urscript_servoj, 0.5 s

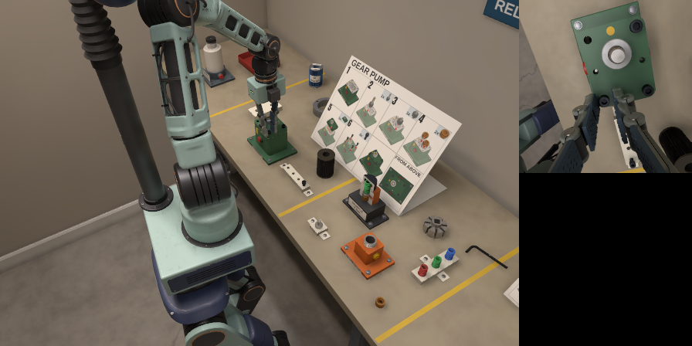R joints -87 25 -46 117 24 47 109, 307 310 980, 0 0 -100, 99 14 0, 20. Torso joints 383. Base. Camera -48 -648 1805, 22 67 -71, 93 -37 -6
servoj([-1.5116, 0.4328, -0.7952, 2.0470, 0.4199, 0.8240, 1.8977])
rq_move(219)
set_torso([0.383])
set_base([0.000, 0.000, 0.0000])

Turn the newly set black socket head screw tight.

servoj([-1.5346, 0.3969, -0.8189, 2.0340, 0.3804, 0.8625, 1.9255])
rq_move(218)
set_base([0.000, 0.000, 0.0001])
